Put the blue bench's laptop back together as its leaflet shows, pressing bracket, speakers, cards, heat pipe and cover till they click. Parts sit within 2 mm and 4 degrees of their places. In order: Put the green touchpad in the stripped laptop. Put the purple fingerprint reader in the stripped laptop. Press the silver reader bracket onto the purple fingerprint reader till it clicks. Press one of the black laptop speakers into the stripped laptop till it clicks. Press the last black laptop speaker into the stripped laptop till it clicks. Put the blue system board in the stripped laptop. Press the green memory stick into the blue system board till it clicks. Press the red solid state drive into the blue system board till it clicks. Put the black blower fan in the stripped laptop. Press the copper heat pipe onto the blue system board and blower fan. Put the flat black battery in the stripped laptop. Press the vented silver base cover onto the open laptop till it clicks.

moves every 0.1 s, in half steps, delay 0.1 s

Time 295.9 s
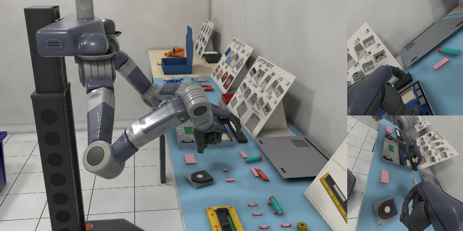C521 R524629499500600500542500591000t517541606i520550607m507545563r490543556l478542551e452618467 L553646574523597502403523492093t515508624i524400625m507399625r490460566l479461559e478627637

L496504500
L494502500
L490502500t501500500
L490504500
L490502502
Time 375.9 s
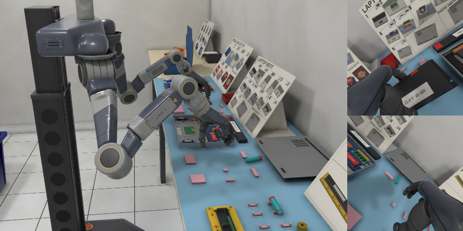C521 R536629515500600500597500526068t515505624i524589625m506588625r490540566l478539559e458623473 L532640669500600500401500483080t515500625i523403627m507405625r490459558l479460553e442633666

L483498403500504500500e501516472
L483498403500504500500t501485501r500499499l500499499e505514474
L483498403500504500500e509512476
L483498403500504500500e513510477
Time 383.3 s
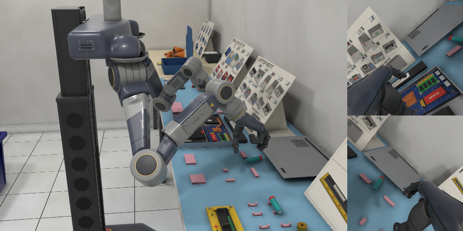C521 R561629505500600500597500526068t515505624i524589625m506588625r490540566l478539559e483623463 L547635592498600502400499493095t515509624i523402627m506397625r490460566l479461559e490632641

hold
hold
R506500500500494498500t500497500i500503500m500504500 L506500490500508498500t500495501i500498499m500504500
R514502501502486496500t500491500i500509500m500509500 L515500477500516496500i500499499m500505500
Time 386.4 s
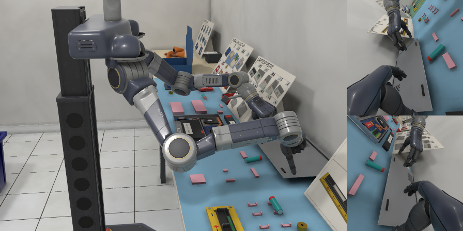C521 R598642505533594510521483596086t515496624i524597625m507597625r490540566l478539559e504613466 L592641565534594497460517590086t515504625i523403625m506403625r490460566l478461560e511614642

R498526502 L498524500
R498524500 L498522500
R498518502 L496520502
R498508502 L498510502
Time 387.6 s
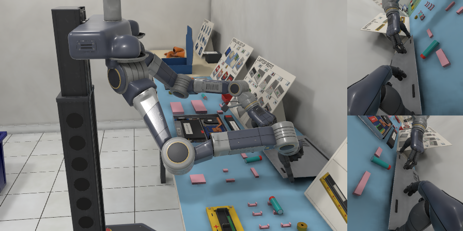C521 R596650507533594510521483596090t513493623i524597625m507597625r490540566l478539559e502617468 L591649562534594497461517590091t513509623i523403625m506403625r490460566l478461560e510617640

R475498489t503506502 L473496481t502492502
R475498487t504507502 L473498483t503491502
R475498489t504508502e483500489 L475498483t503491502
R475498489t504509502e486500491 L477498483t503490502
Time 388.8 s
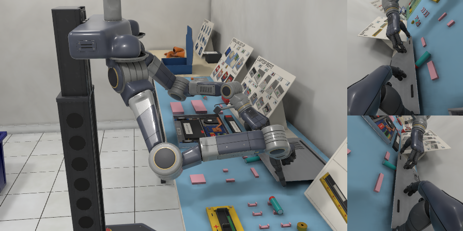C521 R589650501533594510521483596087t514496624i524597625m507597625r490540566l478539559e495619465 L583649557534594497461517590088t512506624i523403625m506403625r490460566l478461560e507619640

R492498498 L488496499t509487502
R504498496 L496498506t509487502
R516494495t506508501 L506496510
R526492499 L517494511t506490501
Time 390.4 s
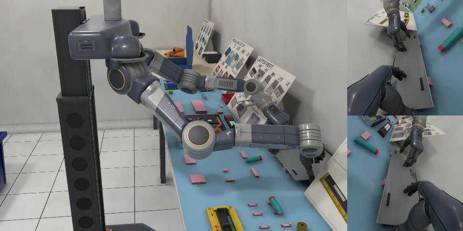C521 R612649502532594510521483596084t515498624i524597625m507597625r490540566l478539559e517606473 L606648561533594496461517590084t515501625i523403625m506403625r490460566l478461560e518608632

R496500502 L496500502t500502500
R496504506 L498504498
R496506508 L498506492
R497502512 L497504488
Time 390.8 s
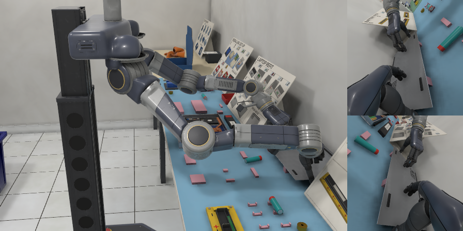C521 R612649503533594510521483596086t515496624i524597625m507597625r490540566l478539559e517607473 L606649561533594496461517590086t515504625i523403625m506403625r490460566l478461560e518609632

R495500514 L495500488
R485500511e492502492 L486500491t501498500i501500500
R472500503 L474500491t502497501m500501500
R462498500t503506501 L462498494t503492502i500503501m500503500r500500498l501500499
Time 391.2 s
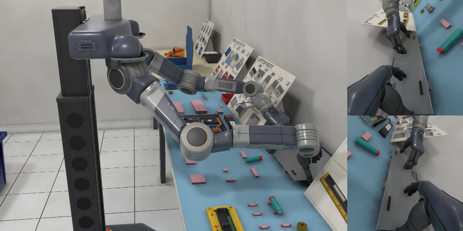C521 R610650504533594509521483596091t513492623i524597625m507597625r490540566l478539559e516607472 L605649559533594496461517590091t513508623i523403625m506403625r490460566l478461560e518609631

R458496500t503507501 L458496494t502489502i500504500m500504500r500500497l501500497
R458496500t504508502 L456498494t502490502
R458498502t504509502 L456498494i500502500m500501500r500500497l501500497
R458498502t504509502 L458498492t502494501m500499500r500500497
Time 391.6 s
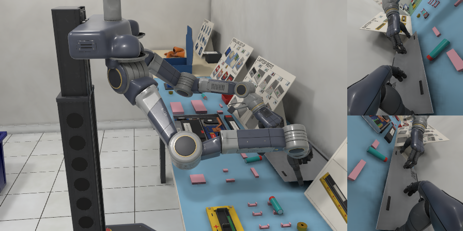C521 R601650503533594509521483596090t514492623i524597625m507597625r490540566l478539559e506613468 L595649558534594496461518590086t513507624i523405625m506407625r490460563l479461557e513614636

R458496502t504510502 L458498492t502495501i500500501m500498500l500499498e489510513
R460498502t504511502 L462498494t502496501i500499500r500499499
R466498502t504511502 L468500494l500499500
R478498505t504511502 L478498495t503497501m500499500r500500501l500500501
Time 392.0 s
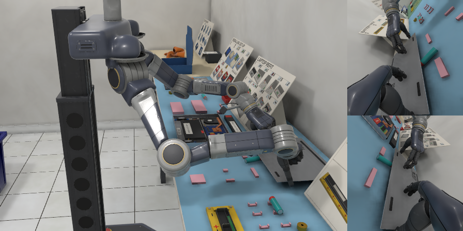C521 R593650502533594509521483596088t514494624i524597625m507597625r490540566l478539559e499617466 L588649557534594496461518590088t512508623i523405626m506405625r490459561l479460555e510617639

R490498504t505511502 L488498499i500499500r500500502l500501502
R496498500t505511502 L494500506t504495501i500498500m500498500
R498498492 L495500512t504493501r500500502l500500502
R497498488 L493498516t504493501r500500502l500500502
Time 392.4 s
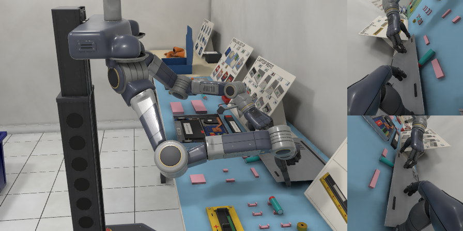C521 R593650500533594510520483596083t515500625i524597625m507597625r490540566l478539559e499617466 L587649558534594496461517590088t513505624i523403626m506403625r490459563l478461557e509617640

R499498486 L493498518t504495501r500500502
Rt502502500 Lt502498501r500500502l500500501
R498498498t499495499 Lt500501500l501500501
R498498500t497492499 Lt499503500
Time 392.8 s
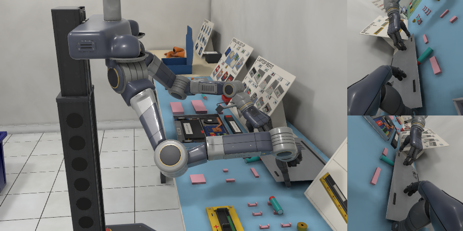C521 R593650499533594510521483596078t518505626i524597625m507597625r490540566l478539559e499617466 L586649560533594496461517590084t517501625i523402626m506403625r490459566l478461559e508618641

Rt497493499
R498496500t498496499 L498496502t499501500
R498486500e506488492 L498486502
R500476502 L502476504
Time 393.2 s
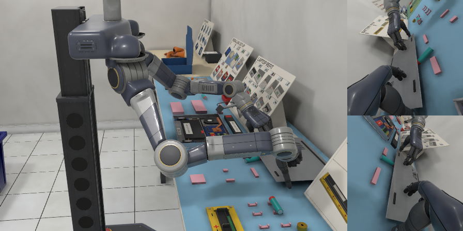C521 R593649498532594510521483596085t515497624i524597625m507597625r490540566l478539559e499617466 L586649560533594496461517590086t516504625i523402626m506403625r490459566l479461559e508618641

R512476503 L514476503500500498500
R526482507500500498500 L530482503502500496500
R544488508500502496500 L546490506502500496500
R555496509498502494500 L556498505502502496500
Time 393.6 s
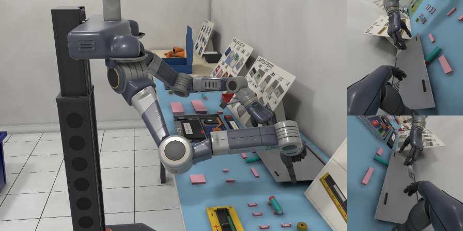C521 R599645499534594510521483596086t515497624i524597625m507597625r490540566l478539559e504612466 L593644561535594497461517590086t515503625i523402626m506403625r490459566l479461559e512614640

R557498511498502494500 L560498507502502494500
R555498509500502494500 L556498507500500494500
R540498508500502494500 L542498506500500494500
R526496507 L526498503
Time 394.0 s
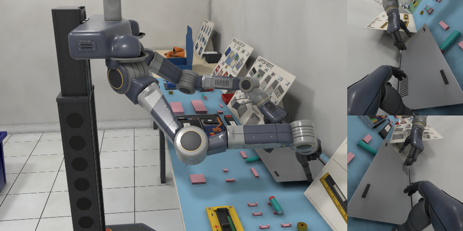C521 R611645501537592509522482596086t515497624i524597625m507597625r490540566l478539559e514608470 L606644562538592498462518591086t515503625i523402626m506403625r490459566l479461559e517609634

R512496503 L512496501
hold
R496498502500500498500
hold
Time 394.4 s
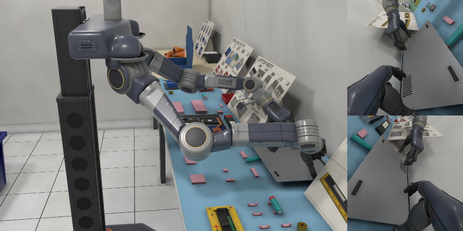C521 R613645501538592508522482596086t515497624i524597625m507597625r490540566l478539559e515607471 L608644562539592498463518591086t515503625i523402626m506403625r490459566l479461559e518608633

hold
R498508502 L498508500e502496500
R498516506 L498518498
R496520508 L498520498
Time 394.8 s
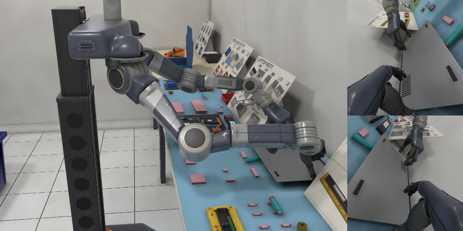C521 R613647502538592508522482596086t515497624i524597625m507597625r490540566l478539559e515608472 L608646562539592498463518591086t515503625i523402626m506403625r490459566l479461559e518608633

R496518506 L496518498
R496510504 L496510500
L498502500
R496498508 L498498496
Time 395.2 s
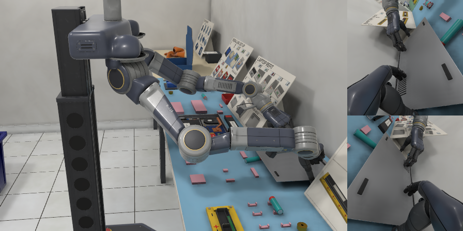C521 R613650502538592508521482596086t515497624i524597625m507597625r490540566l478539559e515609473 L608649561539592498463518591086t515503625i523402626m506403625r490459566l479461559e518609633

R497498512 L498496490
R497498514 L499498488
R497496514e502496500 L499498488t500499500
R497496512t501503501
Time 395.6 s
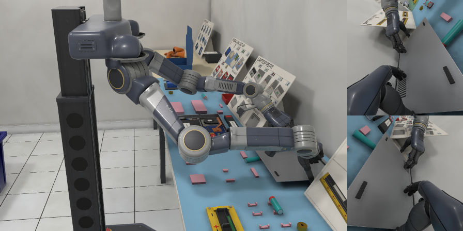C521 R613650504538592508522482596090t514493623i524597625m507597625r490540566l478539559e514610473 L608649559539592498463518591090t514508624i523402626m506403625r490459566l479461559e518609631

L496496494t501494501
Rt502507502 Lt502492502
Rt502508502 Lt502490502
Rt503510502 Lt503489502
R496486506t503511502 L496484496t503488502
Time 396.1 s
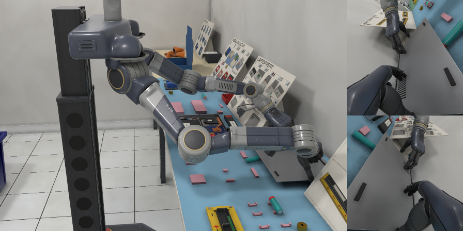C521 R613650504539592508522483596092t513491623i524597625m507597625r490540566l478539559e514609472 L608649559539592498463518591091t513509623i523402626m506403625r490459566l479461559e518608631

R496470506t504512502 L496470496t503488502
R492450506t504513503 L492450496t503488502
R482442507t504513503 L482442493t504488502
R456458504t504514503 L455456490t504487502
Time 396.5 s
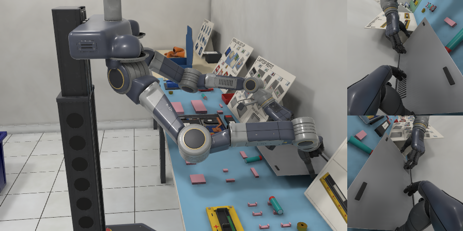C521 R612643504539592508522483596090t514492623i524597625m507597625r490540566l478539559e514608471 L608642559539592498463518591090t514507623i523402626m506403625r490459566l479461559e519607632

R430480503e448524470 L429480487500500500500
R418492502500500502500t504515502e439532471 L417494486t504486503e475524531
R416496502e437534479 L415496486t505485503e475526527
R416498502t505516502e437534487 L415496486498500502500e473528521
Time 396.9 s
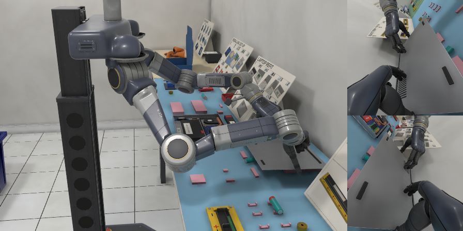C521 R598639502539592507522483596089t514494624i524597625m507597625r490540566l478539559e504612465 L594638558540592499463517591089t514507624i523402626m506403625r490459566l479461559e515610638

R416498502e435532491 L415496486t505484502
R416498502t505516502 L415498486t505484502
R416498504t505516502 L415498486t505483502
R416498512502500504500t505517502 L416496494498500502500
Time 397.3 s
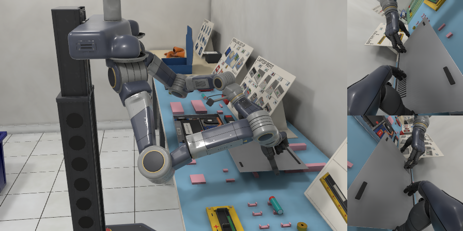C521 R580639501539592507522483596088t514494624i524597625m507597625r490540566l478539559e488620462 L576638556539592499463517591088t514506624i523402626m506403625r490459566l479461559e508617643

R419498524 L418498506t505483502
R426498544e451528518 L427498526
R437498563t506518502e463524522 L438498545t505483502
R452498576 L451498558500500502500t506482502e446516539
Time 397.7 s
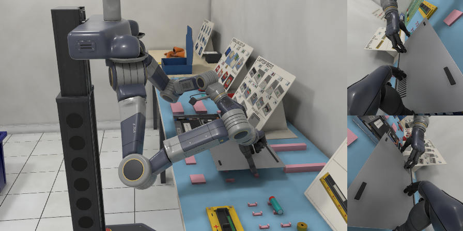C521 R564639505538592507522483596088t514494624i524597625m507597625r490540566l478539559e475627465 L560638561539592498463518591088t514505624i523402626m506403625r490459566l479461559e498624647

R462498584t506519502 L461498566e446510541
R468500586500500504500 L467498568498500504500t506482502
R468498588 L469498568t506482502
R468498588t506519502 L469498568t506481502
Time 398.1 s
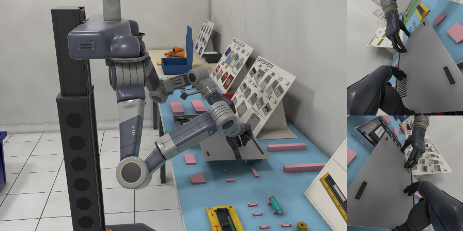C521 R557639521536593506523485596088t515495624i524597625m507597625r490540566l478539559e472631471 L553639577538593498462517591088t515505624i523402626m506403625r490459566l479461559e485627656

R468498588 L467498568
R468496588t506520502 L469498568
R466496588504500502500 L469498568498502502500e439494525
R468498588 L469498568t506480502
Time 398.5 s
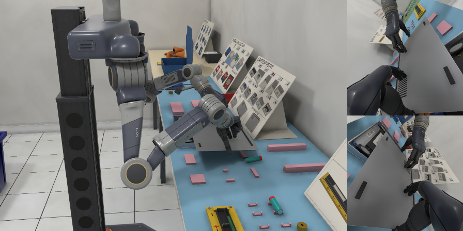C521 R551639538536593506523485596087t515495624i524597625m507597625r490540566l478539559e473635477 L547639594537593498462517591088t515505624i523402626m506403625r490459566l479461559e469629662

R468498586e519508521 L469498568
R466498586t506520502e523506521 L469498566
R466498586502500502500t506520502e527508529 L469496564
R468496586t506521502 L469496566498500502500
